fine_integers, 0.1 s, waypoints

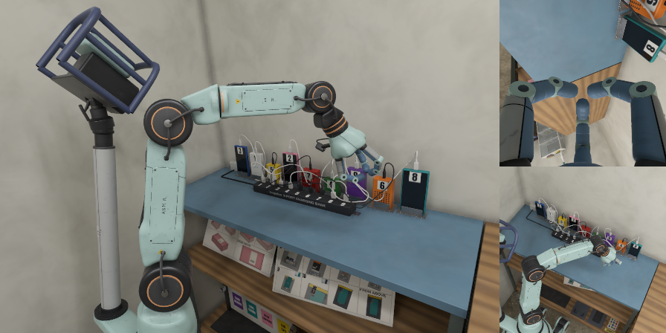R 424 -318 209, 32 -40 -86, 68 -54 51, 14, tips 0 -16 132, 13 8 132, -13 7 132. Base. Camera -294 -567 527, 69 64 -34, 65 -75 -11
42445,-31839,20851,23668,10981,1716,1442,0,-1551,13249,1298,757,13226,-1309,750,13242,0,0,0

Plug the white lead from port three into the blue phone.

done
